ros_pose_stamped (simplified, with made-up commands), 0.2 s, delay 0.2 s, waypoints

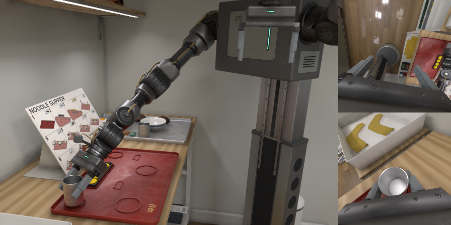R 775 -104 862, 75 22 -62, 28 -96 0, 58. L 359 236 1274, 0 0 -100, 66 -75 0, 110. Base. Camera 979 697 1324, -56 -79 -26, -82 57 2
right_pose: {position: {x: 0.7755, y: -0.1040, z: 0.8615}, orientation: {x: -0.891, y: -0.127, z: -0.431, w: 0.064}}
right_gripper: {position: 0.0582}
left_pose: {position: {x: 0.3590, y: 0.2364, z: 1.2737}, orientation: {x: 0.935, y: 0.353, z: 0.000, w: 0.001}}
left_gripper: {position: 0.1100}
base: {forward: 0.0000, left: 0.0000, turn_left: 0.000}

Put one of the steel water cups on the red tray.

right_pose: {position: {x: 0.7755, y: -0.1040, z: 0.8535}, orientation: {x: -0.891, y: -0.127, z: -0.431, w: 0.063}}
right_gripper: {position: 0.0528}
left_pose: {position: {x: 0.3587, y: 0.2367, z: 1.2730}, orientation: {x: 0.935, y: 0.354, z: 0.002, w: 0.000}}
